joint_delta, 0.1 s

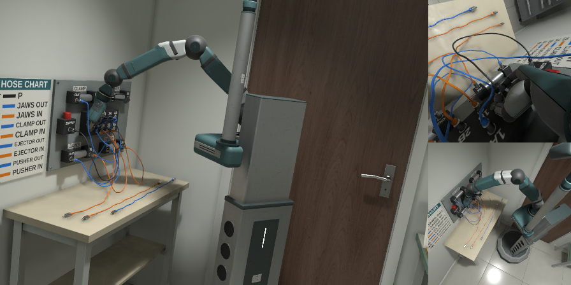R joints -55 41 83 33 -83, 450 503 266, 62 -15 -77, -47 72 -52, 0, tips 19 35 106, 18 58 109, 7 42 65. Torso joints 746. Base. Camera -1303 1143 602, 80 -58 -18, -56 -81 15

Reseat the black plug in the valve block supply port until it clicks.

R500499500499501500t500505498i501494497m500501499 B500500500
